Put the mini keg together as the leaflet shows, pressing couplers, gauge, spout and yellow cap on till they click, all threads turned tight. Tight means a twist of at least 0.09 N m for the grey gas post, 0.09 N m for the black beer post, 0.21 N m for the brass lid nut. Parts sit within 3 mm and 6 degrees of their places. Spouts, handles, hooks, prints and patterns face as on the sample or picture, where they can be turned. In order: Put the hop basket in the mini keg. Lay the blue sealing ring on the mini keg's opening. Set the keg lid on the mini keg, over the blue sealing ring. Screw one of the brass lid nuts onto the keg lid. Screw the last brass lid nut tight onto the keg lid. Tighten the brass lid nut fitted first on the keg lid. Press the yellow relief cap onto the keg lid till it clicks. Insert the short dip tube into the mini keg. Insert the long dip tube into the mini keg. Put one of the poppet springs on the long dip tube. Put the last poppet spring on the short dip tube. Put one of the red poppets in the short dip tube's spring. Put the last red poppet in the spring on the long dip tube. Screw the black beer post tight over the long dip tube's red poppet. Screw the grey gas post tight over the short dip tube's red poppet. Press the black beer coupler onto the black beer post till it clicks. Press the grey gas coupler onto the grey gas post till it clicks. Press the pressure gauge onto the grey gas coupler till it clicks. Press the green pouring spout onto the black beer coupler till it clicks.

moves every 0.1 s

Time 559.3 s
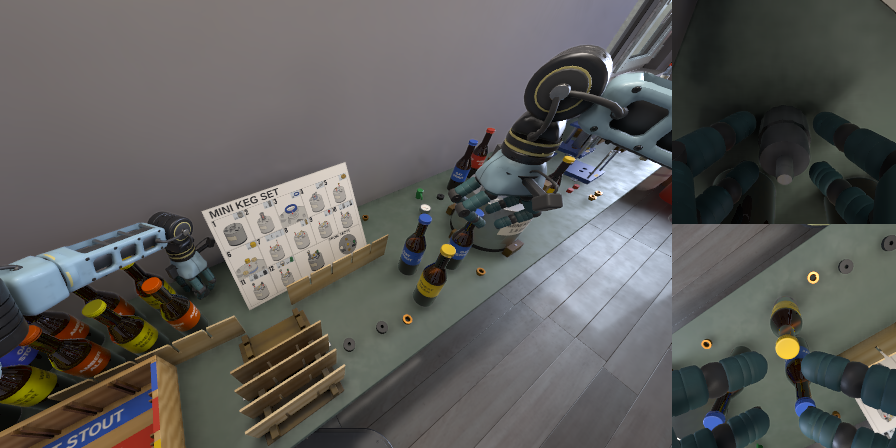C545 R569574330500600500400500502017t518484609i519517609m481516609r481484609e620535274 L405654343494599488590500456032t519524631i519476631m481477631r481524631e394569281 E500545

Lt500495500i500505500m500505500r500495500
Lt500495500i500505500m500506500r500495500
Lt500495500i500505500m500505500r500495500
Lt500495500i500505500m500505500r500495500
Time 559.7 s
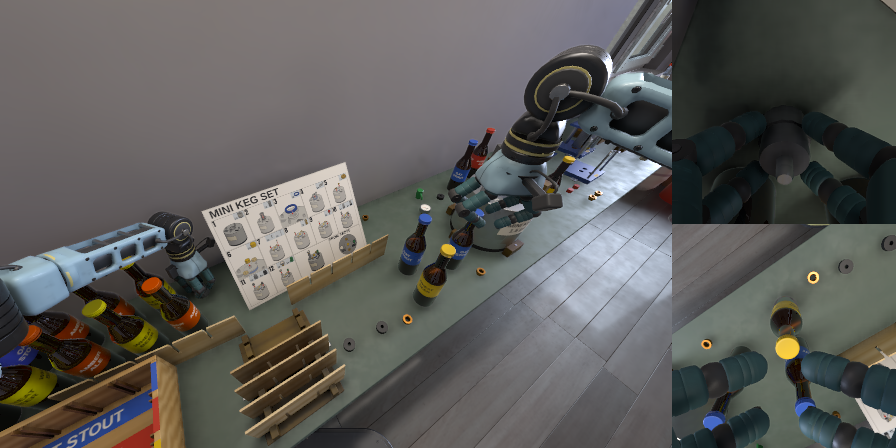C545 R569574330500600500400500502017t518484609i519517609m481516609r481484609e620535274 L405654343494599488590500456021t519519631i519481631m481482631r481519631e394568281 E500545

Lt500495500i500505500m500505500r500495500
Lt500495500i500505500m500505500r500495500
Lt500495500i500505500m500505500r500495500
Lt499500500i500505500m500501500r500495500
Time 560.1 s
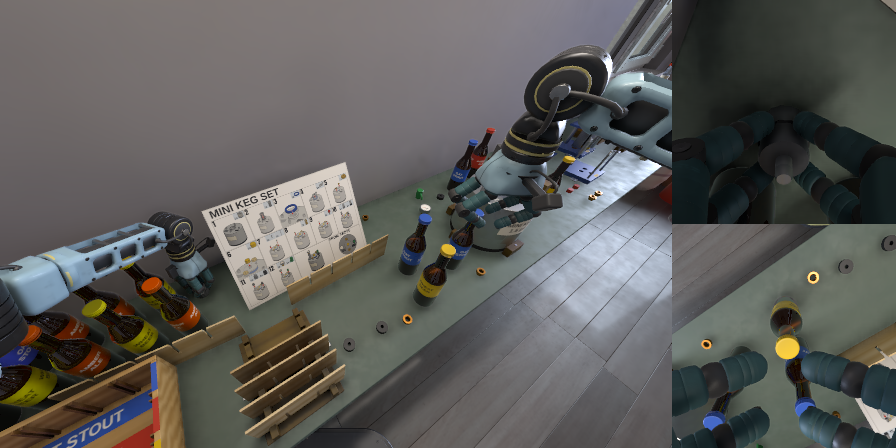C545 R569574330500600500400500502017t518484609i519517609m481516609r481484609e620535274 L405654343494599488590500456011t519513631i519486632m481486632r481514631e394568281 E500545

Lt500499499i500502499m500503499r500498499
Lt500494498i500509496m500510496r500492497
Lt500488495i500515493m500517492r500485493
Lt500487494i500519490m500520490r500481490
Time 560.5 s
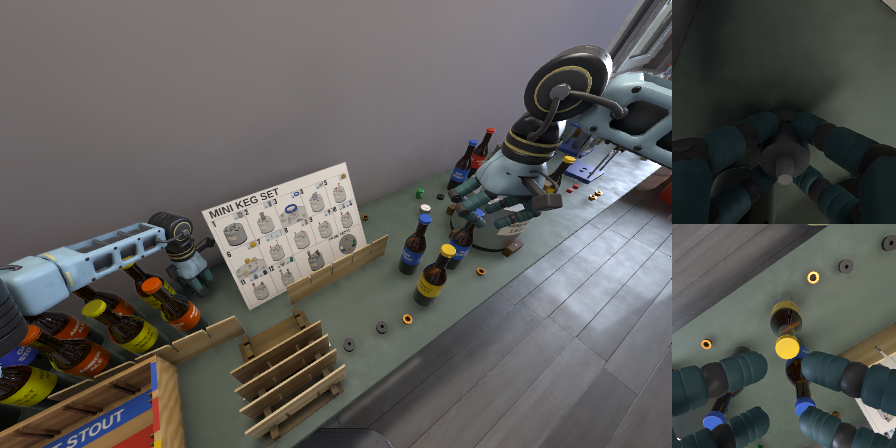C545 R569574330500600500400500502017t518484609i519517609m481516609r481484609e620535274 L405654343494599488590500456007t519511630i519489631m481489630r481511630e394568281 E500545

Li500518491r500482491
hold
Lm500517492r500484492
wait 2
L501487499
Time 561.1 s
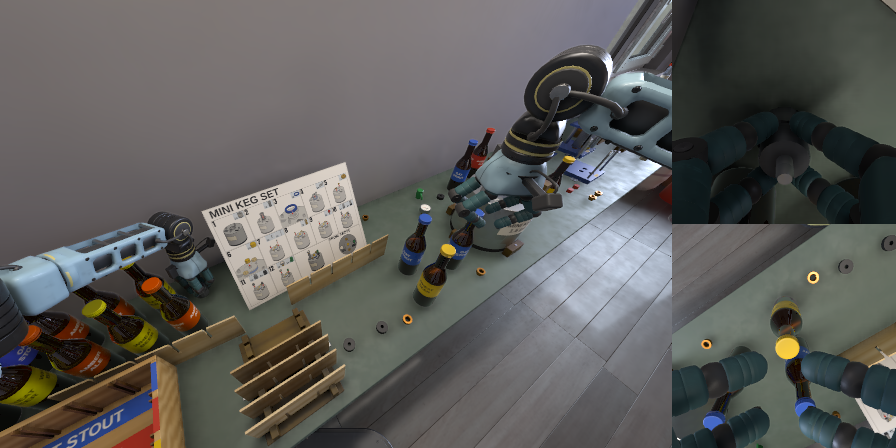C545 R569574330500600500400500502017t518484609i519517609m481516609r481484609e620535274 L405654343494599488590500456006t519511630i519489631m481490630r481511630e394568281 E500545

L500472499
L500454499
L500442499
L500434499
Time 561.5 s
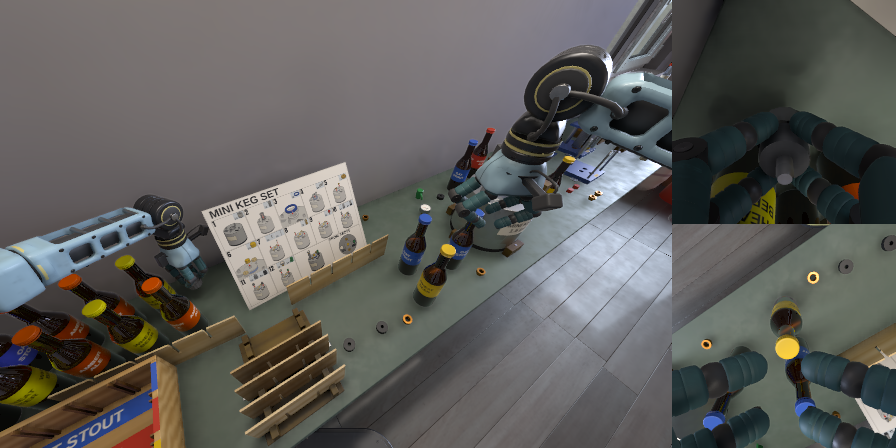C545 R569574329500600500400500502017t518484609i519517609m481516609r481484609e620535274 L405638343494599488590500456006t519511630i519489631m481490630r481511630e391564278 E500545

L501431499
L502430498500500500500
L505430496501500499500
L510432494502500499500
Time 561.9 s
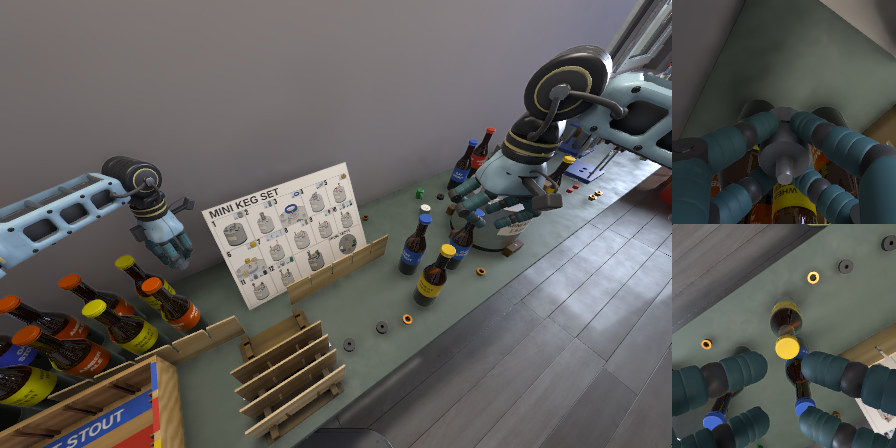C545 R569574330500600500400500502017t518484609i519517609m481516609r481484609e620535274 L406615343495599490590500456006t519511630i519489631m481490630r481511630e388557275 E500545

L515434492503500498500
L520438490505500497500
L524443488506500496500e496483492
L524453488506500496500
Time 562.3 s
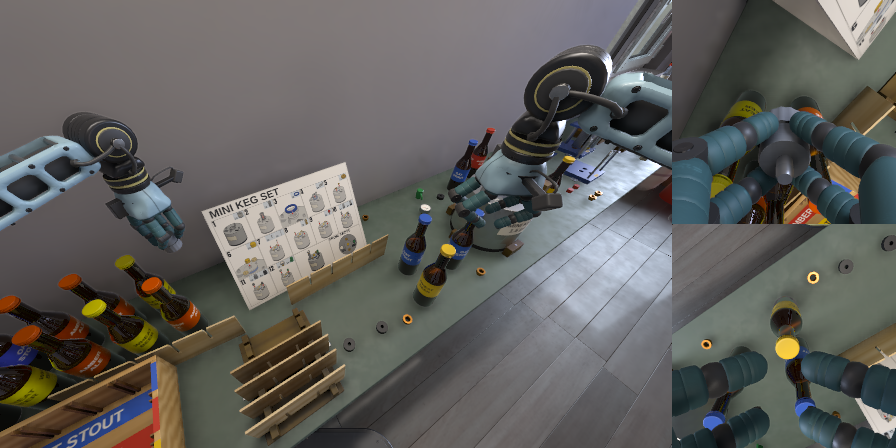C545 R569574330500600500400500502017t518484609i519517609m481516609r481484609e620535274 L413594340498600496590500456006t519511630i519489631m481490630r481511630e386551272 E500545

L520464490505500497500
L513479493503500498500
L507490497
hold
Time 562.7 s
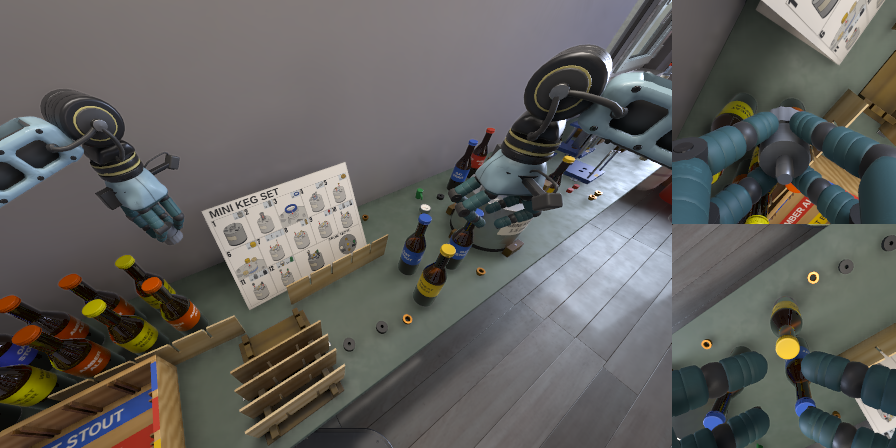C545 R569574330500600500400500502017t518484609i519517609m481516609r481484609e620535274 L417587338500600500590500456006t519511630i519489631m481490630r481511630e385548270 E500545

L501499499
hold
hold
B501497499
B503490498
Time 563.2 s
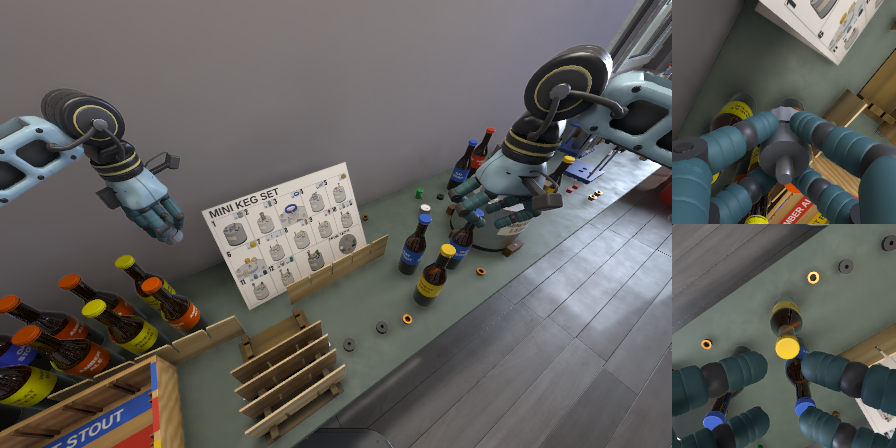C545 R569574330500600500400500502017t518484609i519517609m481516609r481484609e620535274 L417587338500600500590500456006t519511630i519489631m481490630r481511630e386548271 E500545

B505479495
B508468493
B511458490
B513450488
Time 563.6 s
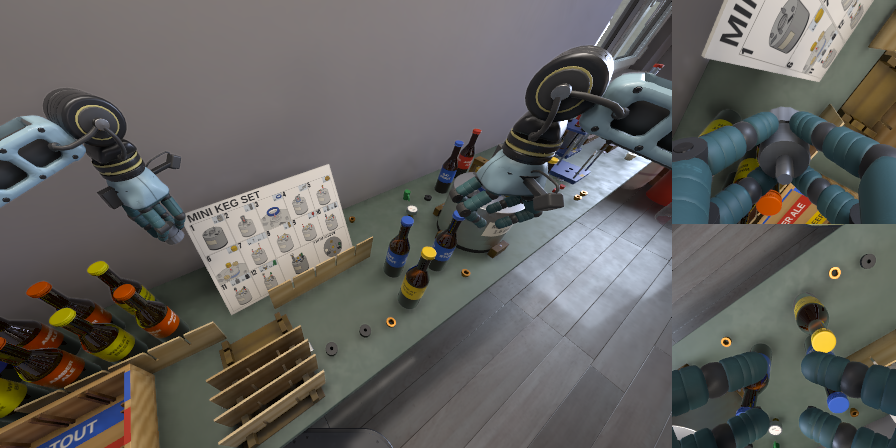C545 R570574330500600500400500502017t518484609i519517609m481516609r481484609e624536274 L418587338500600500590500456006t519511630i519489631m481490630r481511630e390548272 E500545

B515443487
B516439487
B516437486
B516437485
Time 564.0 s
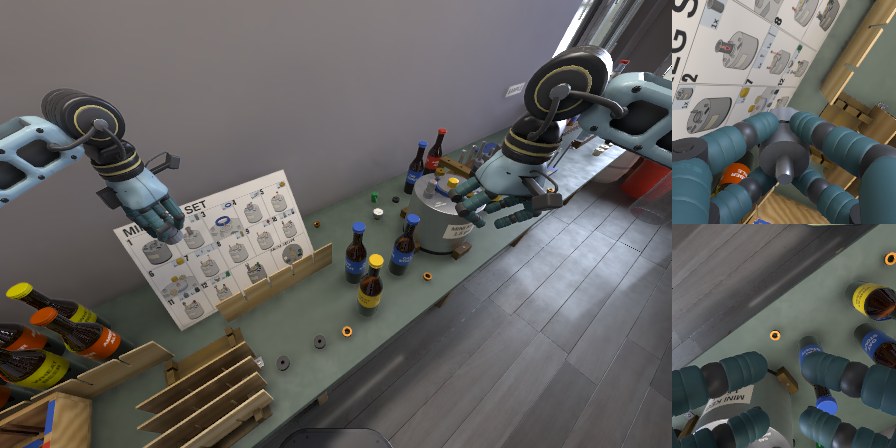C545 R569574330500600500400500502017t518484609i519517609m481516609r481484609e624535274 L417587338500600500590500456006t519511630i519489631m481490630r481511630e389548272 E500545

B516438485
B515442486
B514447488
B512455490
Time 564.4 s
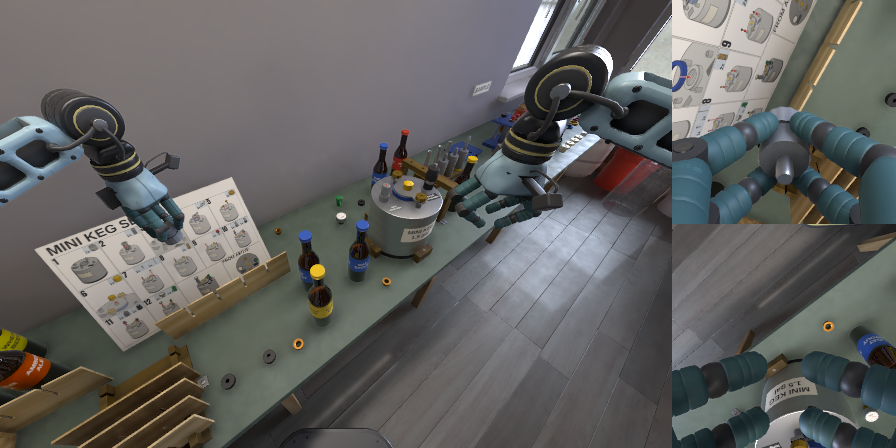C545 R569574329499600500400499502017t518484609i519517609m481516609r481484609e622535274 L417587338500600500590500456006t519511630i519489631m481490630r481511630e387548271 E500545

B509464492
B507475494
B504485496
B503494498
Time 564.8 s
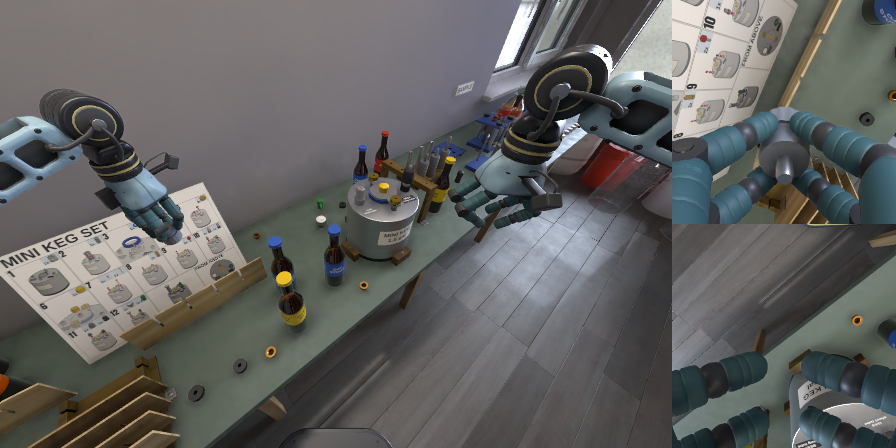C545 R569574329499600500400499502017t518484609i519517609m481516609r481484609e618535274 L417587338500600500590500456006t519511630i519489631m481490630r481511630e384548270 E500545

B506497499
B514495497
B523490495
B531486493
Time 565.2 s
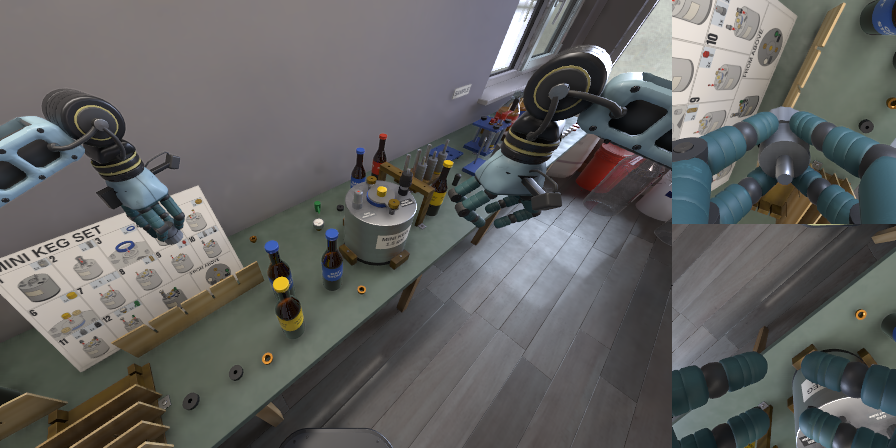C544 R570574330500600500400500502017t518484609i519517609m481516609r481484609e621536276 L418587339500600500590500456006t519511630i519489631m481490630r481511630e387549272 E500545

B538482491
B544480489
B549478488
B552476488
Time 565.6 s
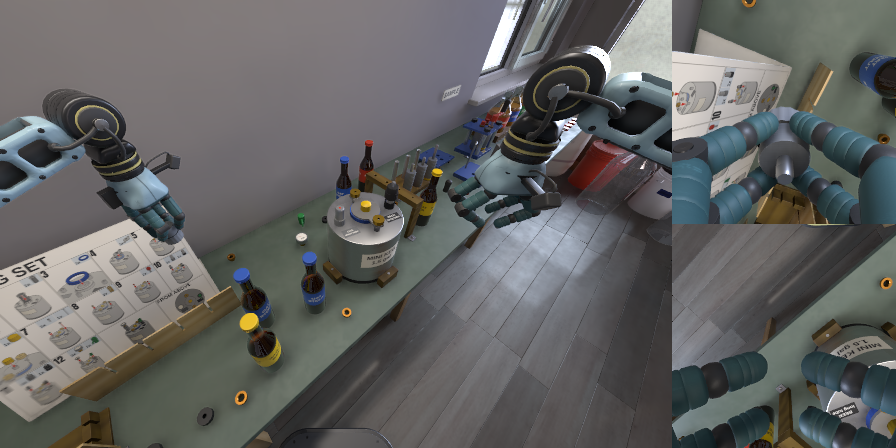C545 R569574330500600500400500502017t518484609i519517609m481516609r481484609e620535274 L417587338500600500590500456006t519511630i519489631m481490630r481511630e385548271 E500545

B554475488
B555475487
B555476487
B552476487
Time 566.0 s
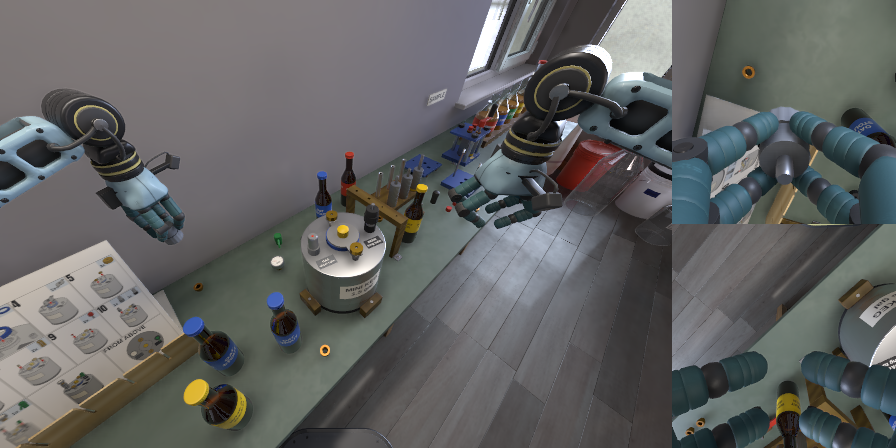C545 R569574330500600500400500502017t518484609i519517609m481516609r481484609e619535274 L417587338500600500590500456006t519511630i519489631m481490630r481511630e385548270 E500545

B549478488
B544480490
B538483491
B531486493
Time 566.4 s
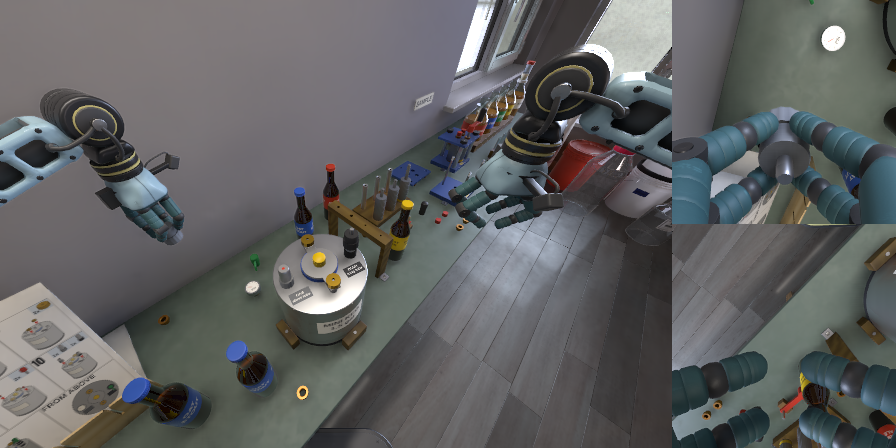C545 R569574329500600500400500502017t518484609i519517609m481516609r481484609e619535273 L417587337500600499590500456006t519511630i519489631m481490630r481511630e385548269 E500545

B524489494
B516493496
B507497498
hold
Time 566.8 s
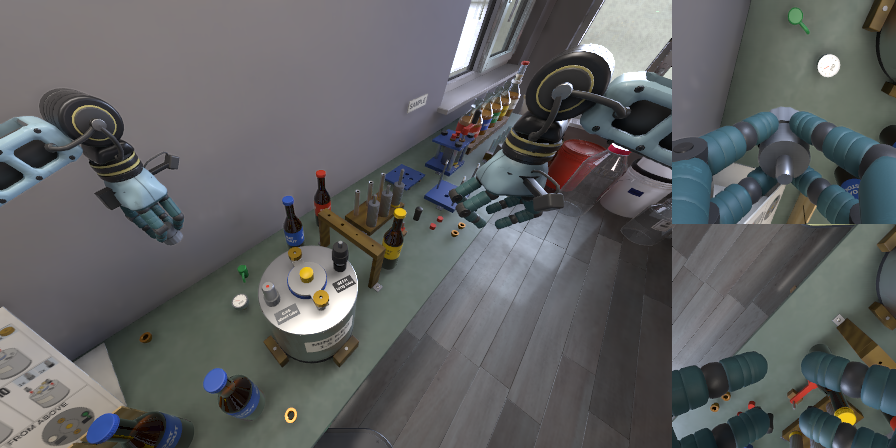C545 R569574329500600500400500502017t518484609i519517609m481516609r481484609e619535272 L417587337500600499590500456006t519511630i519489631m481490630r481511630e384548269 E500545

hold
L509498494500496500500
L523498491499491500500
L538496484498485501500
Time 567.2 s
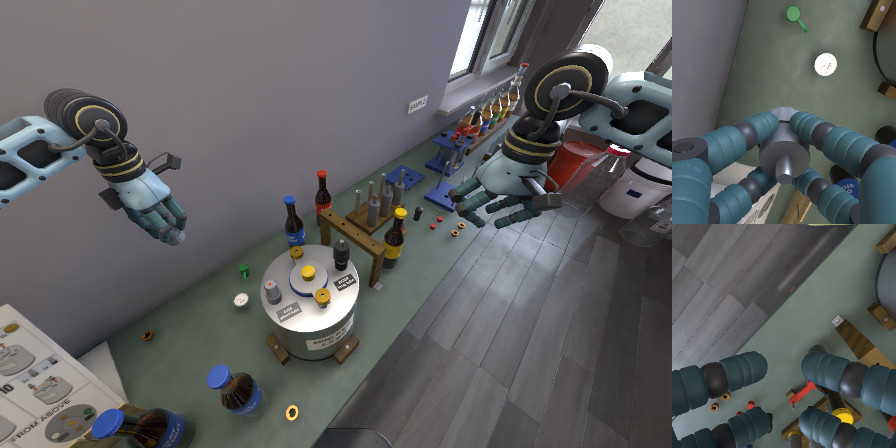C545 R569574330500600500400500502017t518484609i519517609m481516609r481484609e620535274 L420587337500600499591500459006t519511630i519489631m481490630r481511630e386548271 E500545

L549494478497480501500
L555493473497477500500
L558493471497475500500
L559493471497475499500
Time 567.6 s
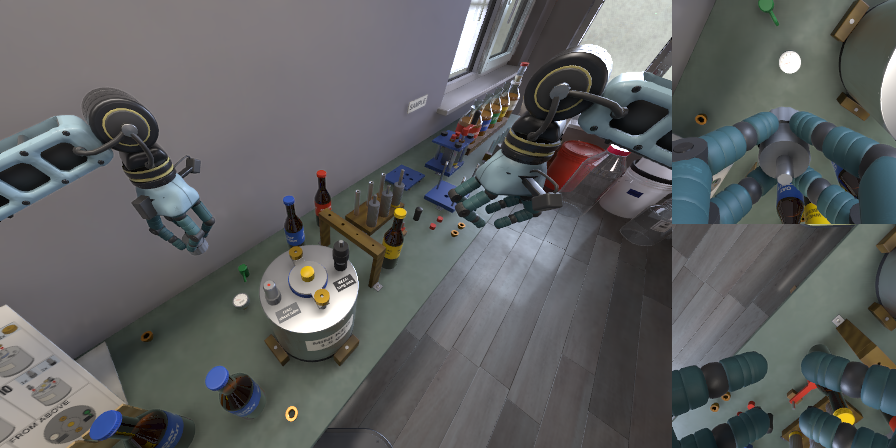C545 R569574330500600500400500502017t518484609i519517609m481516609r481484609e620535274 L437585329499600497599500484006t519511630i519489631m481490630r481511630e388547275 E500545

L560493471497475499500e517491522
L560493472497474499500
L560494471497474499500
L557499472497476498500
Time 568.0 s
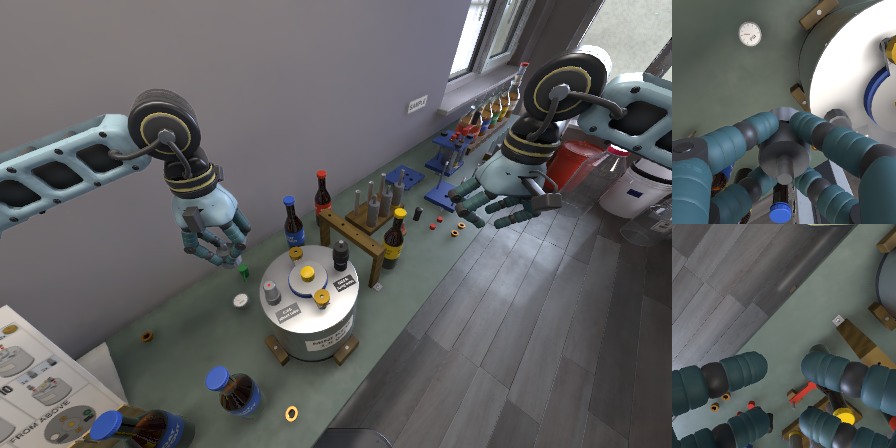C545 R569574330500600500400500502017t518484609i519517609m481516609r481484609e619536274 L458583319501600494599500514006t519511630i519489631m481490630r481511630e394545283 E500545

L551505475497479498500
L535514482497485498500
L519520489498491498500
L507516495
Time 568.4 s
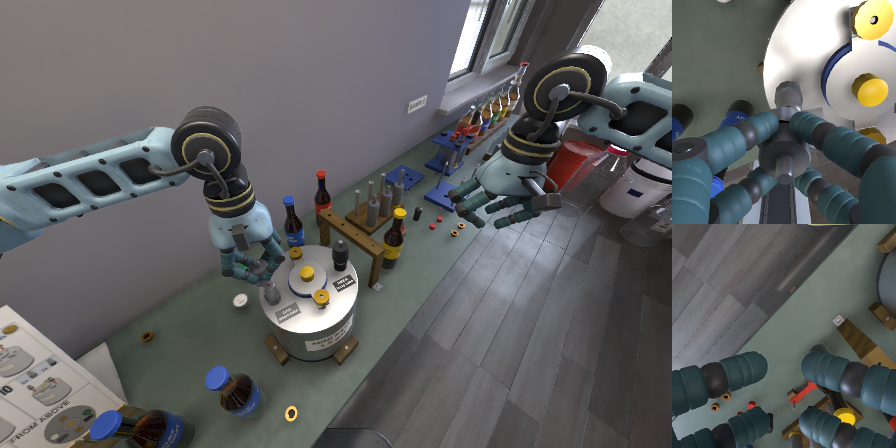C545 R569574330500600500400500502017t518484609i519517609m481516609r481484609e619536274 L471587313504600491594499533006t519511630i519489631m481490630r481511630e399545288 E500545

L502509497
hold
hold
hold
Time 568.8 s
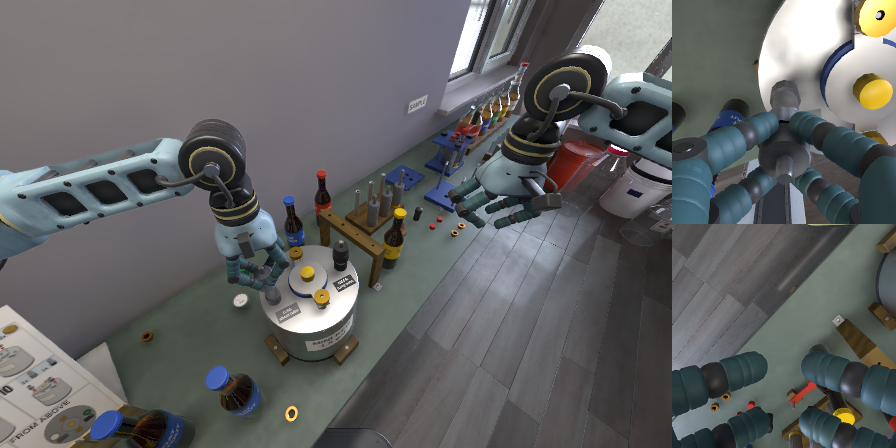C545 R569574330500600500400500502017t518484609i519517609m481516609r481484609e619536274 L472589313505599491594498534006t519511630i519489631m481490630r481511630e399546288 E500545

hold
hold
L499499500
L499499501
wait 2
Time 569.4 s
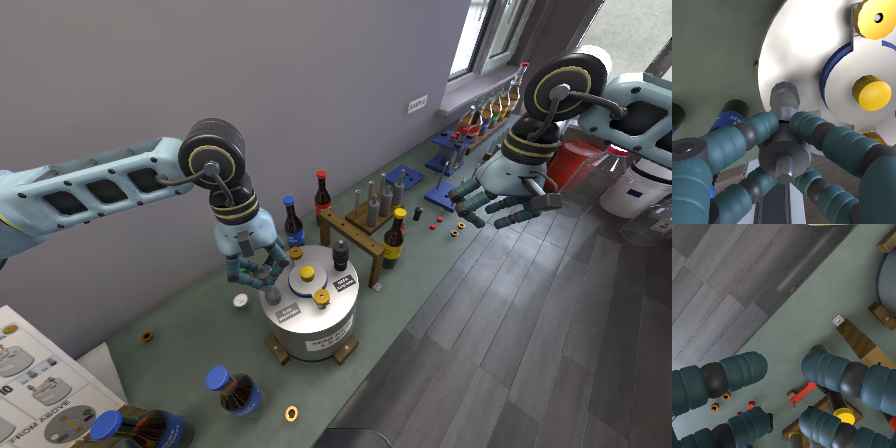C545 R569574330500600500400500502017t518484609i519517609m481516609r481484609e619536274 L472589313505599491594498534006t519511630i519489631m481490630r481511630e399546288 E500545

L500500499
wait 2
L501504499500500501500
L501508499
L501511499
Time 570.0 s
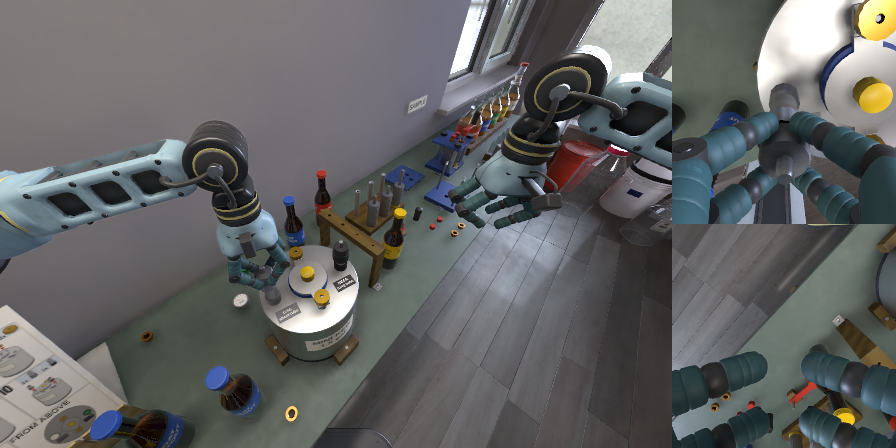C545 R569574330500600500400500502017t518484609i519517609m481516609r481484609e619536274 L472591313504599491594499534006t519511630i519489631m481490630r481511630e400547289 E500545

L501511499
L500512499501500500500
L500513499
L499513498
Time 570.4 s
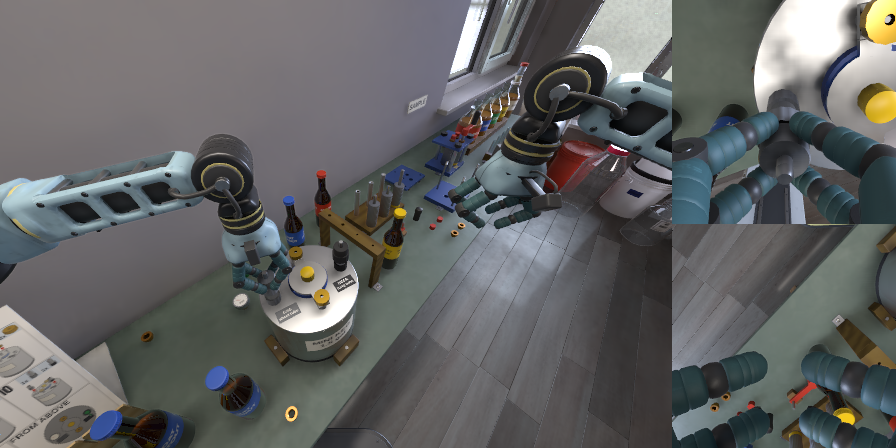C545 R569574330500600500400500502017t518484609i519517609m481516609r481484609e619536274 L472595313504600491594499534006t519511630i519489631m481490630r481511630e400548289 E500545

L500514498
L500514499e500502500
L500515499
L500515499
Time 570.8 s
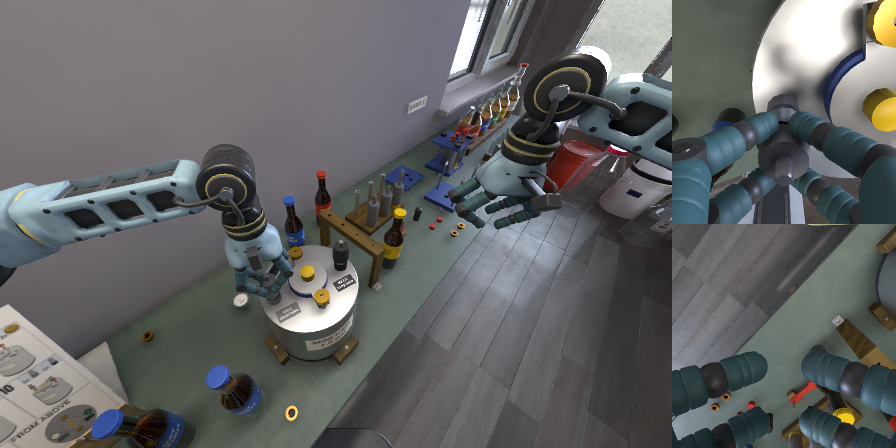C545 R569574330500600500400500502017t518484609i519517609m481516609r481484609e619536274 L472597314504600492594499534006t519511630i519489630m481490630r481510629e400549289 E500545

hold
hold
L500508499t499491497i500515494m500514494r500487495
L500503499t499494498i500512496m500510496r500491497
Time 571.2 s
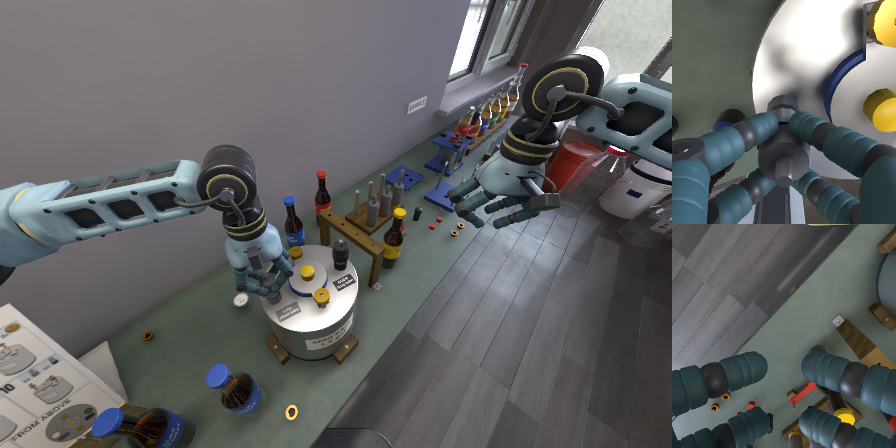C545 R569574330500600500400500502017t518484609i519517609m481516609r481484609e619536275 L472598314504600493594499534006t520510629i519489630m481491629r481510629e400548290 E500545

L500500499t499496499i500509497m500507497r500494498
L500497499t499497500i500507498m500505498r500496499
L500495499t499498500i500505499m500504499r500497499
L500495499t499499500i500504499m500503499r500497499
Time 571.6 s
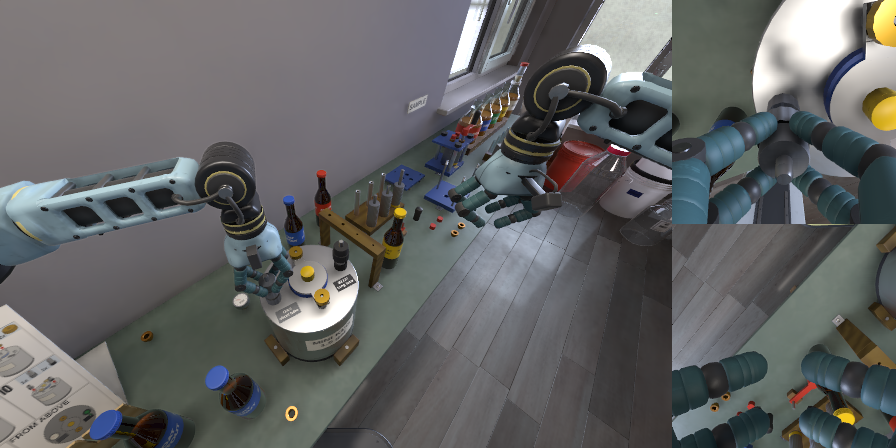C545 R569574330500600500400500502017t518484609i519517609m481516609r481484609e619535274 L473597313504600492594499534007t519511630i519488631m481489630r481511630e400548289 E500545

L500495499i500504499m500503499r500498499
Lt499499500i500504499m500503499r500498500
Li500503499m500502499r500499500
Lt499499500
Lm500502499
Lt500499499
Lt500501499i500501499m500501499r500500499
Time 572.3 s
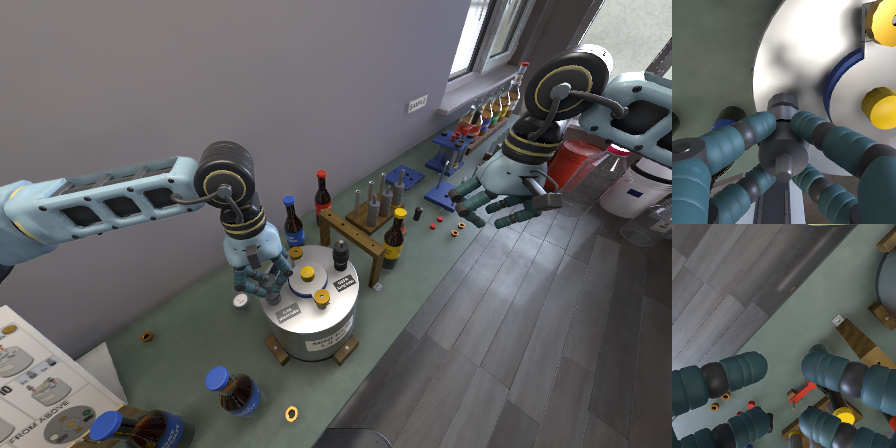C545 R569574329500600500400500502017t518484609i519517609m481516609r481484609e620535274 L473596313504600492594499534009t519512631i519487631m481489631r481512631e400548289 E500545

Lt500506500i500495500m500495500r500506500
Lt499512500i500489500m500488500r500511500
Lt499512500i500488500m500487500r500512500
Lt500508500m500490500r500509500
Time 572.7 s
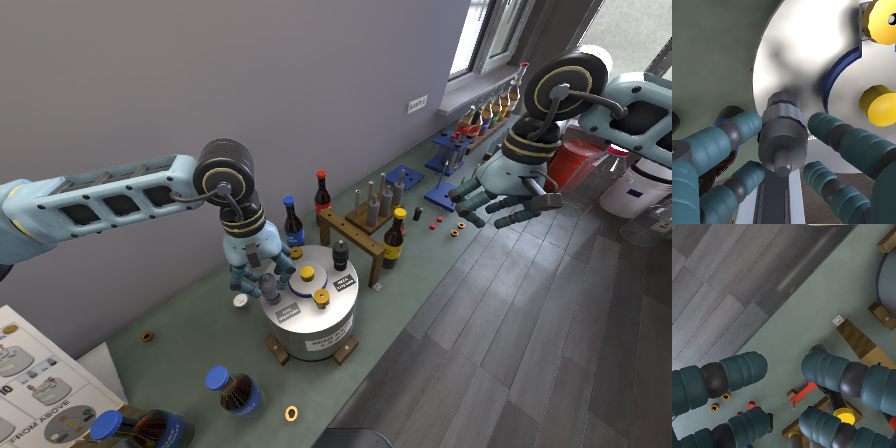C545 R569574330500600500400500502017t518484609i519517609m481516609r481484609e619535274 L473596313504600492594499534031t518524631i519477631m481477631r481523631e400548289 E500545

hold
hold
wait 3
L499488499t500506500i500495500m500495500r500505500
L498476499
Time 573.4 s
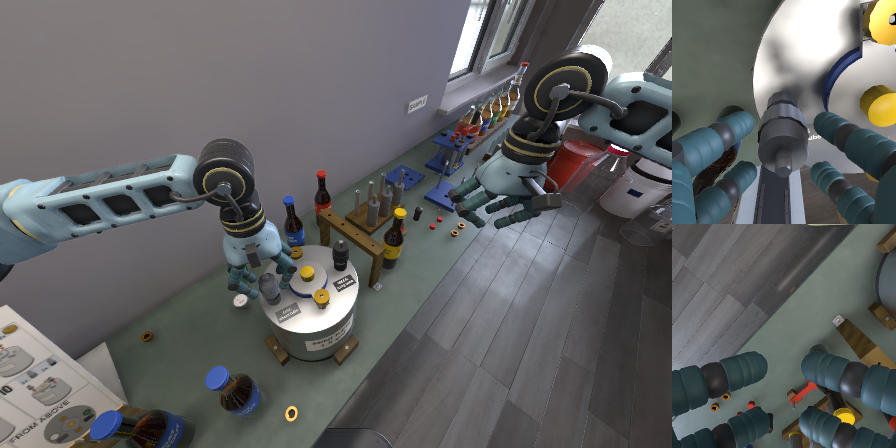C545 R569574330500600500400500502017t518484609i519517609m481516609r481484609e619535274 L472595313504600492594499534038t519527631i519473631m481473631r481527631e400547289 E500545

L492463503t500504500
L482459509501500501500
L466469517502501501500
L453484524503502502500
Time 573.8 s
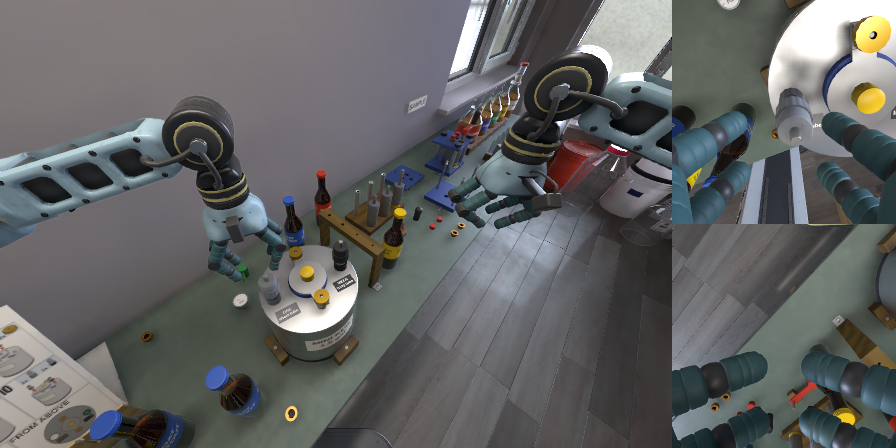C545 R569574330500600500400500502017t518484609i519517609m481516609r481484609e619536274 L467583316504600493594499534045t519531631i519469631m481469631r481530631e398543287 E500545

L444497529504502502500
L442505530504502502500
L445516529504501502500
L451527525504501502500
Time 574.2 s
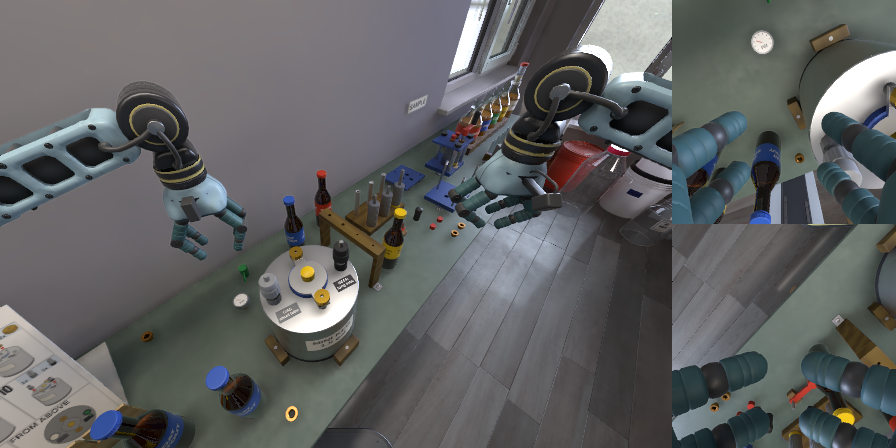C545 R569574330500600500400500502017t518484609i519517609m481516609r481484609e620536274 L449583326502600497595499532045t519531631i519469631m481469631r481531631e391546279 E500545

L463541519504501502500
L474551513503501502500e491513488
L486558506
L494560502
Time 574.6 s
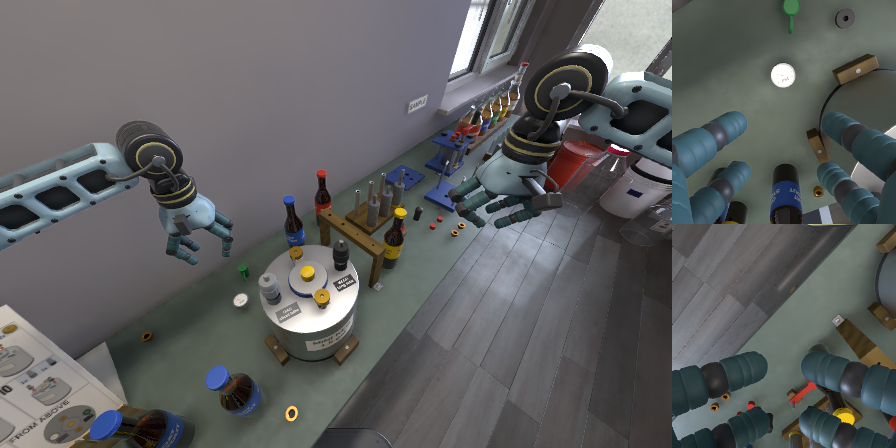C545 R569574330500600500400500502017t518484609i519517609m481516609r481484609e620535274 L438599332501600499595499531045t519531631i519469631m481469631r481531631e388550275 E500545

L499561500
L500562499
L501562498
L501561498
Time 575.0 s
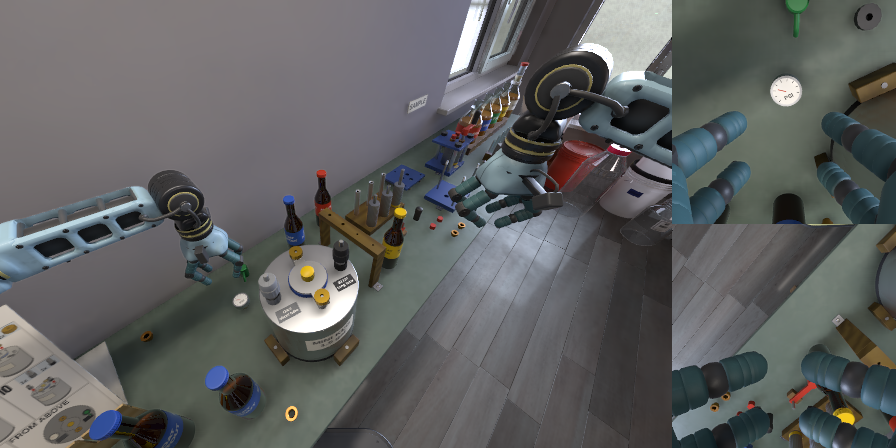C545 R569574330500600500400500502017t518484609i519517609m481516609r481484609e619535274 L438619333500600499595500531046t519531631i519469631m481469631r481531631e388556275 E500545

L501560498
L500558498
L500550498
L501538498e506510506
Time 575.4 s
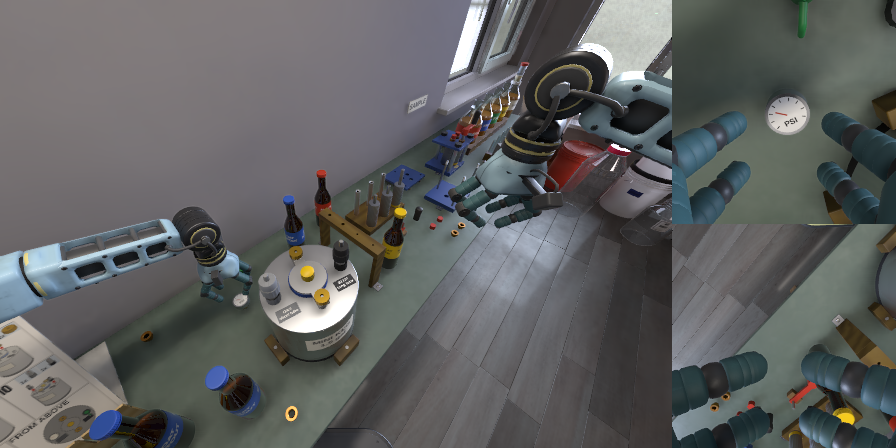C545 R569574330500600500400500502017t518484609i519517609m481516609r481484609e620535274 L438637332500600499595500531046t519531631i519469631m481469631r481531631e390563277 E500545

L501523498
hold
L500503499
hold
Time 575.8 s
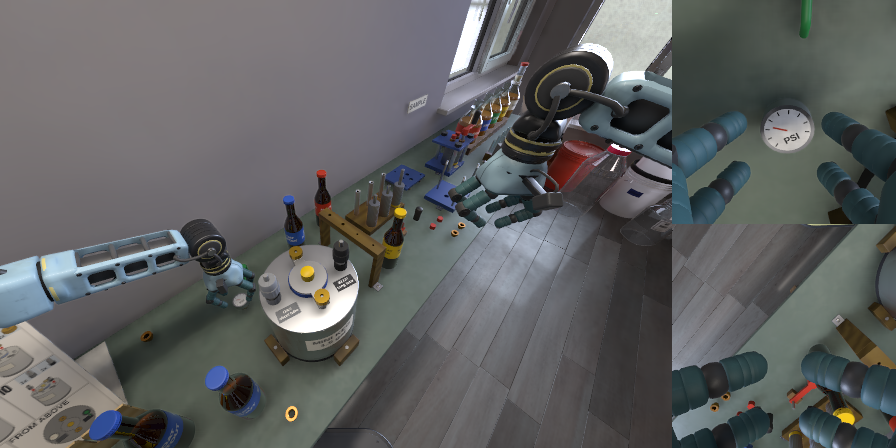C545 R569574330500600500400500502017t518484609i519517609m481516609r481484609e619535274 L438645332500600500595500531046t519531631i519469631m481469631r481531631e391564278 E500545

hold
L501507500
L502513501
L502516501
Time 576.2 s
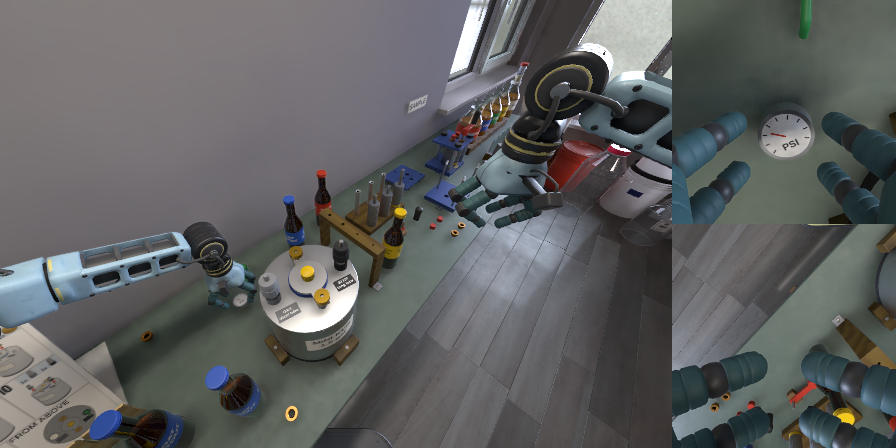C545 R569574330500600500400500502017t518484609i519517609m481516609r481484609e620535274 L438647333500600500595500531046t519531631i519469631m481469631r481531631e391565278 E500545

L501515500
L501514499
L500513499
hold
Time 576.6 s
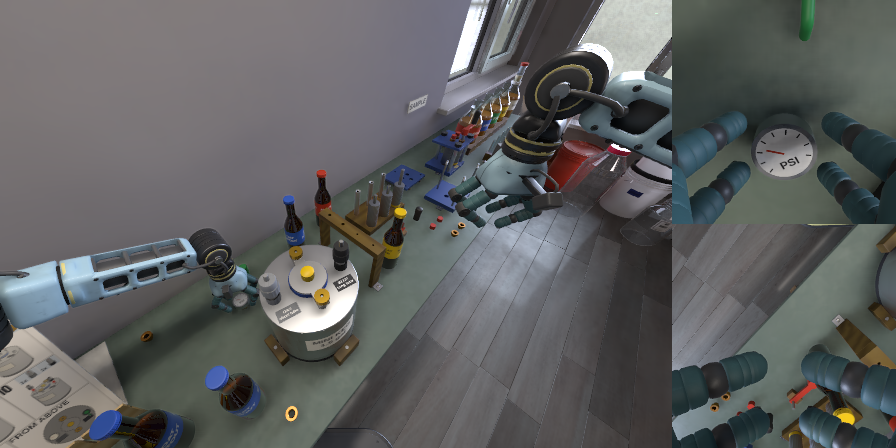C545 R569574330500600500400500502017t518484609i519517609m481516609r481484609e620535274 L438653333500600500595500531046t519531631i519469631m481469631r481531631e392567279 E500545

hold
hold
Lt500495500i500505500m500505500r500495500
hold
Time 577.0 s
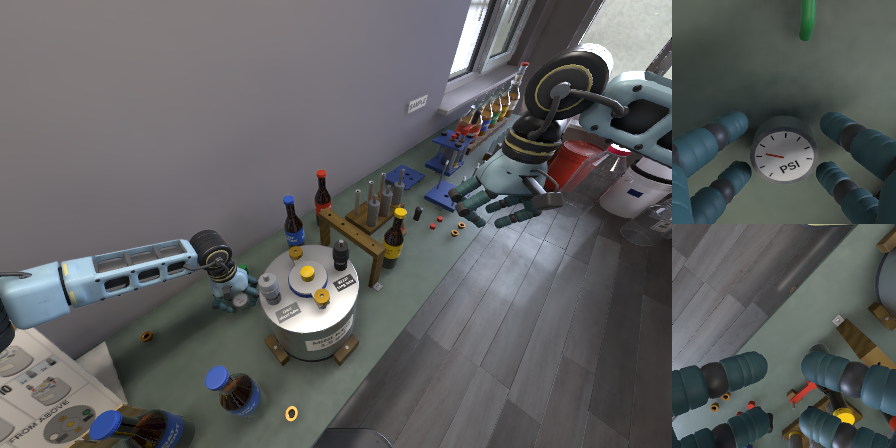C545 R569574330500600500400500502017t518484609i519517609m481516609r481484609e620535274 L438653333500600500595500531041t519528631i519471631m481471631r481529631e393567279 E500545

Lt500495500i500505500m500505500
Lt500495500i500505500m500505500r500495500
Lt500495500i500505500m500505500r500495500
Lt500496500i500505500m500505500
